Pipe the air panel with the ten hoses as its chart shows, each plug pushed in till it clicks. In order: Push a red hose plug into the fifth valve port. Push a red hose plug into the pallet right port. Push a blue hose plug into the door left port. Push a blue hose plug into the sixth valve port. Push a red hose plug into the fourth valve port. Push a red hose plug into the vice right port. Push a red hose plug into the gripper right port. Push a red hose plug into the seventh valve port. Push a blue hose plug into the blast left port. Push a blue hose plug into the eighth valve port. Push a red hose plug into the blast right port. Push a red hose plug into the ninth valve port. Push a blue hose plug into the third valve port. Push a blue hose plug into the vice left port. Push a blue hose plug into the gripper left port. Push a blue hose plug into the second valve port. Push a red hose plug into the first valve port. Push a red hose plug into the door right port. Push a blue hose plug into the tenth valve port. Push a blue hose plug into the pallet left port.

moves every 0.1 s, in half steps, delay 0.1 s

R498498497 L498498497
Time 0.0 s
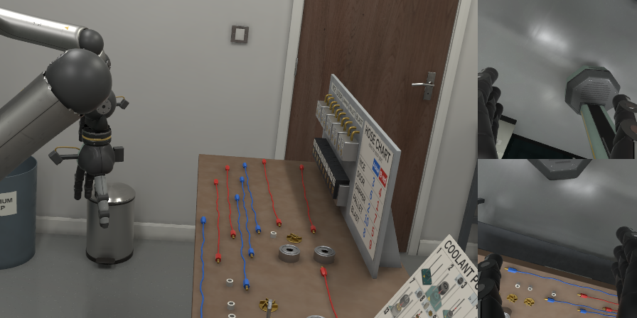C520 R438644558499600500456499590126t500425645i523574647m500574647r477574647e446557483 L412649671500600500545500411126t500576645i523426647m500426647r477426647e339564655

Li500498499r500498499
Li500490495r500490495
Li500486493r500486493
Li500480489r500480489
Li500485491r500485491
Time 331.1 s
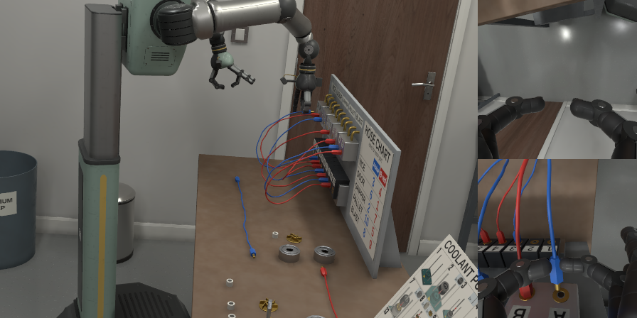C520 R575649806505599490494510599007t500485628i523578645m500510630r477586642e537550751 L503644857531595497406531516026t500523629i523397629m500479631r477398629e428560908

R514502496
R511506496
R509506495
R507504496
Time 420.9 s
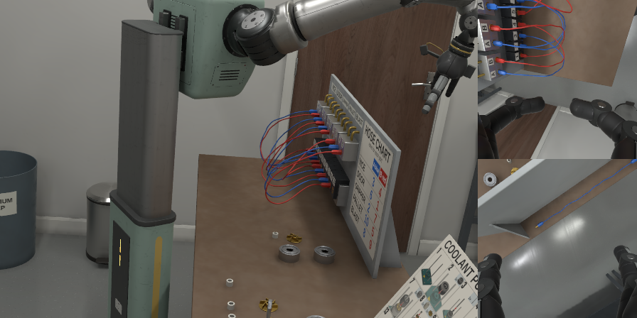C520 R643594659477596516545496589126t500424645i523602629m500574647r477603629e597516605 L518596781530595503405530495026t500522629i523399630m500479631r477397629e429536803

R489510490494506494500
R481526483489514486500
R473544479486522476500e489514446
R471560475484526473500
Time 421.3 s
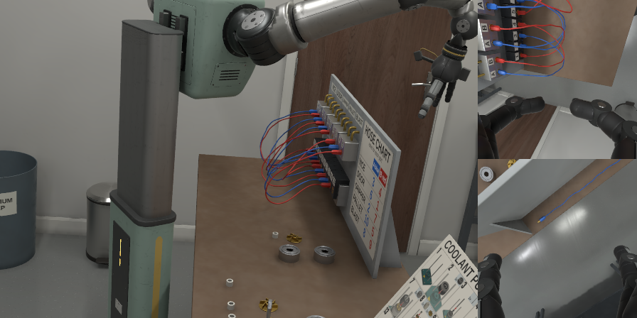C520 R640600656489599509553498585126t500424645i523602629m500574647r477603629e595518596 L518596781530595503405531495026t500522629i523399630m500479631r477397629e429537803

R473572479485528474500
R483590487490526483500
R490604494493522492500
R495612499498520497500
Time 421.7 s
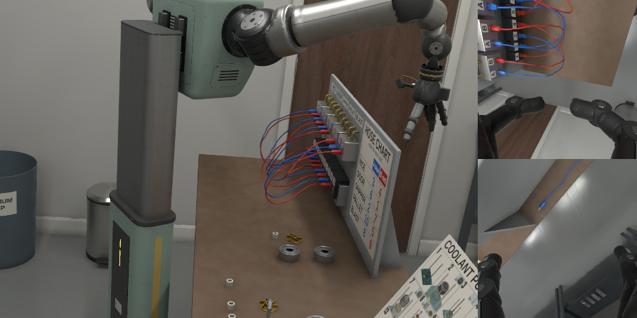C520 R636619653503600501568497573126t500424645i523602629m500574647r477603629e597526592 L518596781530595503405531495026t500522629i523399630m500479631r477397629e429537803

R495616499502520499500e524572502
R493614497502522499500e524580505
R492614495500522500500e521574511
R493612497502520499500e517580513
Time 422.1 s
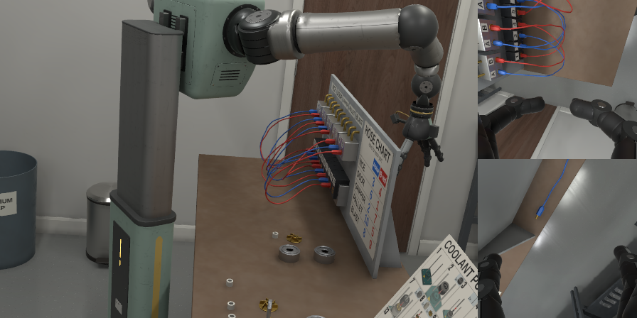C520 R635645653503600500580498561126t500424645i523602629m500574647r477603629e602542593 L518596781530595503405531495026t500522629i523399630m500479631r477397629e429537803

R495614499502520499500
R495616499502522499500
R496612500501520497500e508568525
R495600499502518499500e506566522
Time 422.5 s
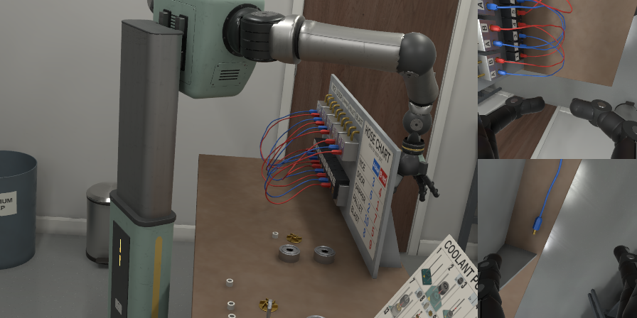C520 R635671653503600499588497547126t500424645i523602629m500574647r477603629e605557598 L518596781530595503405531495026t500522629i523399630m500479631r477397629e429536803

R493588497502516499500
R497554499502510499500
R497526499
R497508499
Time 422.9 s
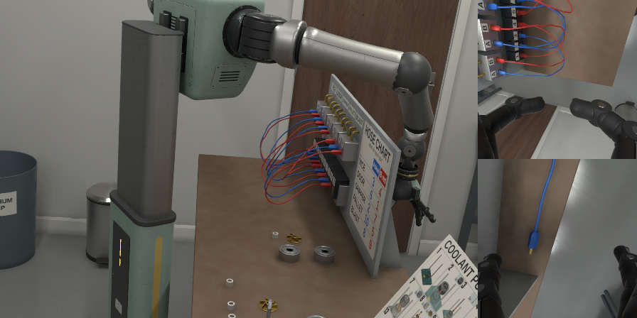C520 R634685653503600500592497540126t500424645i523602629m500574647r477603629e605565601 L518596781531595503405531495026t500522629i523399630m500479631r477397629e429537803

R497502499499500498500
hold
R499498498500500500500
R499500498
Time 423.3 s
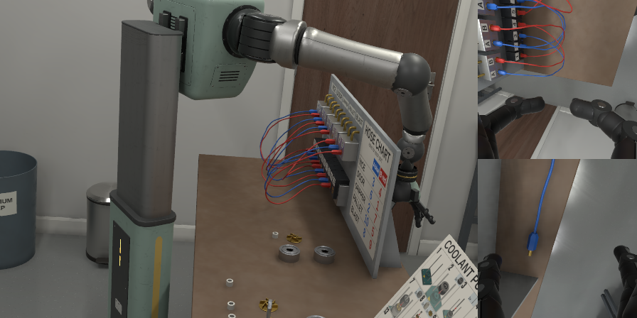C520 R634685653504600499592497540126t500424645i523602629m500574647r477603629e605565601 L518596781530595503405531495026t500522629i523399630m500479631r477397629e429537803

R502508503
R508520509502502499500
R516532516502506499500
R518542519
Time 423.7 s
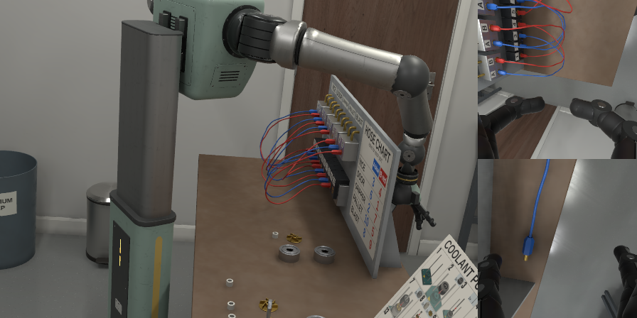C520 R636690655504600500593497538126t500424645i523602629m500574647r477603629e606568605 L518596781530595503405531495026t500522629i523399630m500479631r477397629e429537803

R513538513500502500500
R503532505500502500500
R498524501
R499518498
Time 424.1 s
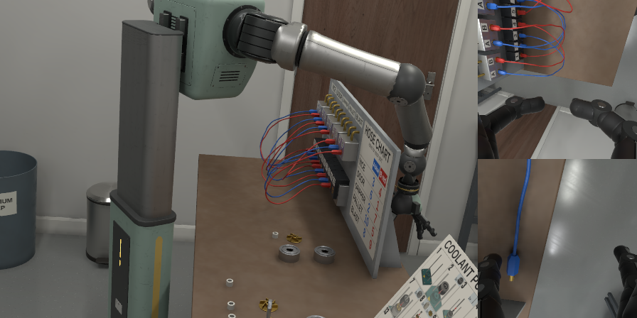C520 R638698657503600500593497536126t500424645i523602629m500574647r477603629e606574610 L518596781530595503405531495026t500522629i523399630m500479631r477397629e429537803

R503512498
R509504499
R516500500
R519500500
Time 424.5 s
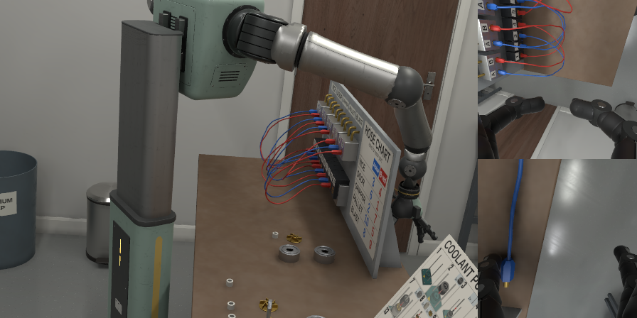C520 R640699657503600500593497536126t500424645i523602629m500574647r477603629e606575612 L518596781530595503405531495026t500522629i523399630m500479631r477397629e429537803

R512500500
hold
Rt500501500
hold
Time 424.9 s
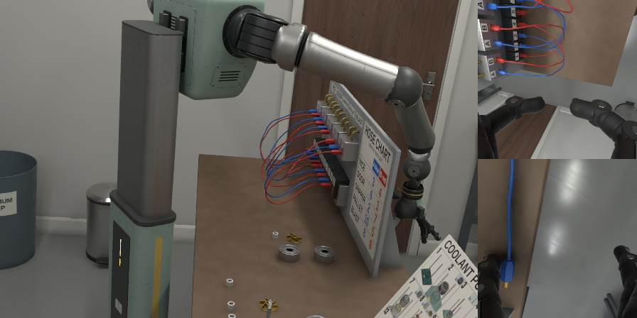C520 R642700657503600500593497536126t500424645i523602629m500574647r477603629e606576613 L518596781530595503405531495026t500522629i523399630m500479631r477397629e429537803

hold
R499494498t500504500m500497500
R499490498t500507500m500493500
R496478498t500510500m500490500
R493468497t500511500m500490500
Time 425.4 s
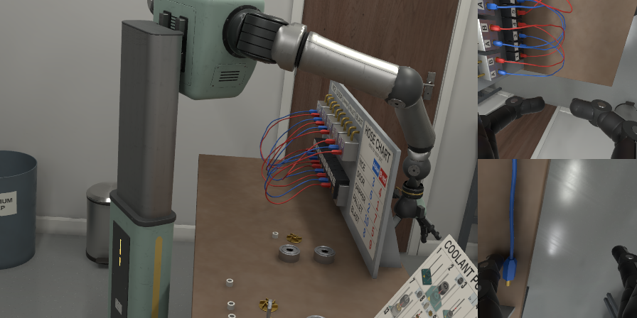C520 R642698657503600500593497536122t500429645i523602629m500568647r477603629e606574612 L518596781530595503405531495026t500522629i523399630m500479631r477397629e429537803

R491472496500502500500t500510500m500490500
R491482496500504500500t500508500m500490500
R492490495500506500500t500507500m500489500
R492496495500506500500t500506500m500489500
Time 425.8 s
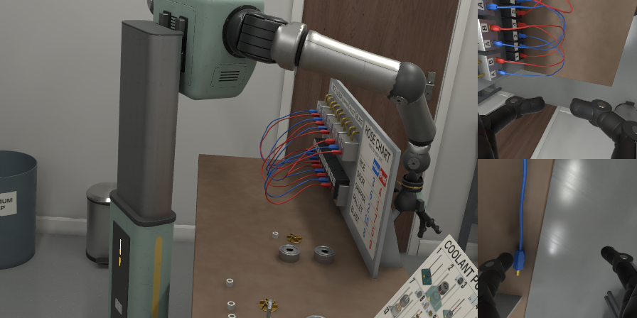C520 R640693656504600500594497535098t500440645i523602629m500556647r477603629e606572609 L518596781530595503405531495026t500522629i523399630m500479631r477397629e429537803

R490500494500506500500t500506500m500489499
R490500494500506500500t500507500m500489494
R490498494502506499500t500508500m500489490
R490498494502506499500t500509499m500489486
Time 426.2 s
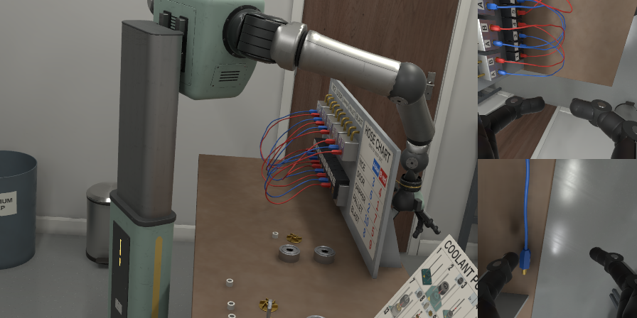C520 R639693655504600500595496530077t500447645i523602629m500541644r477603629e605572607 L518596781530595503405531495026t500522629i523399630m500479631r477397629e429537803

R491498493500506500500t500509496m500490489
R492498495500506500500t500509493m500490493
R491500496500504500500t500509490m500490497
R490500494500506500500t500509488m500494499
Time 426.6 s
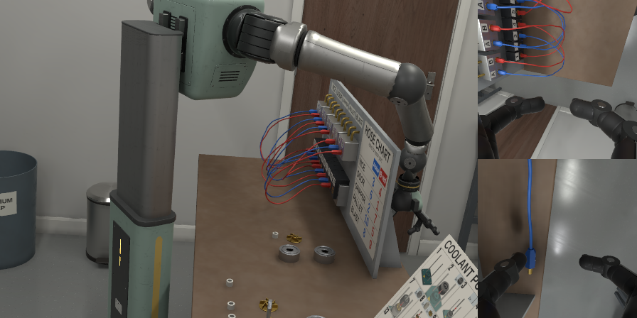C520 R637693654504600500597496526053t500458641i523602629m500528631r477603629e605572605 L518596781530595503405531495026t500522629i523399630m500479631r477397629e429537803

R491498493500506500500t500510490m500495500
R491498493500506500500t500509493m500497500
R490498494500506500500t500508497
R491498496500506500500t500506499
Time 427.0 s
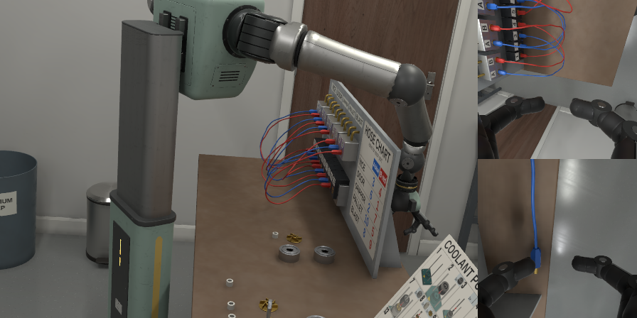C520 R635693653504600499598496521035t500470629i523602629m500522630r477603629e605572603 L518596781530595503405531495026t500522629i523399630m500479631r477397629e429537803

R492498495500506500500t500506501
R490500494500504500500t500504500m500498499r500499501
R490500494500504500500t500505499i500497503m500493497r500496503
R492498495500506500500t500501500i500501500m500500501r500499500
